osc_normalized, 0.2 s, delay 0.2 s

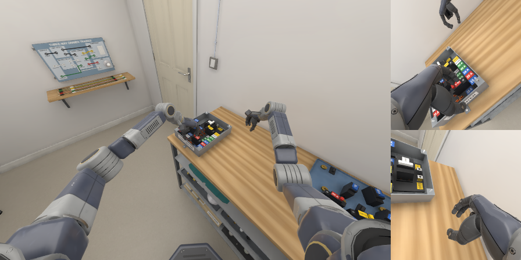R 709 -375 131, 0 0 -100, 100 -2 0, 37, tips 15 21 124, 24 73 125, 7 72 125, -10 40 66, -21 39 60. L 641 -5 137, 0 0 -100, -48 88 0, 53, tips 15 -13 124, 24 -80 125, 7 -81 126, -10 -41 66, -21 -39 59. Base. Head -3 43. Camera 121 -4 672, 73 -4 -68, -5 -100 0

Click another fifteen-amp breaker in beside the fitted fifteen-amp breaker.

[0.001, -0.002, -0.001, 0.004, 0.002, 0.000, 0.24, 0.000, 0.000, 0.000, 0.000, 0.000, 0.000, 0.000, 0.000, 0.000, 0.000, 0.000, 0.000, 0.000, 0.000, 0.000, 0.002, -0.004, -0.001, 0.003, 0.001, 0.000, -0.11, 0.000, 0.000, 0.000, 0.000, 0.000, 0.000, 0.000, 0.000, 0.000, 0.000, 0.000, 0.000, 0.000, 0.000, 0.000, -0.106, -0.261, -0.189, 0.000, 0.000]
